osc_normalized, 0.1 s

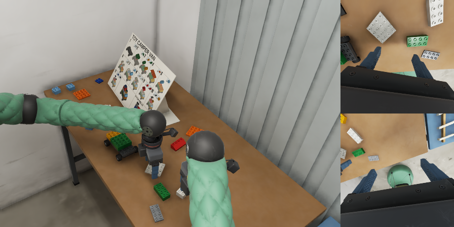R 732 -106 256, 0 0 -100, 0 -100 0, 110. L 740 185 90, -1 0 -100, -17 -99 1, 77. Base. Camera 407 -499 993, 38 66 -65, 89 -46 5

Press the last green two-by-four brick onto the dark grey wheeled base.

[0.000, 0.000, 0.000, 0.000, 0.000, 0.000, -1.00, 0.022, -0.108, -0.050, -0.002, -0.003, 0.120, -0.41, 0.000, 0.000, 0.000]
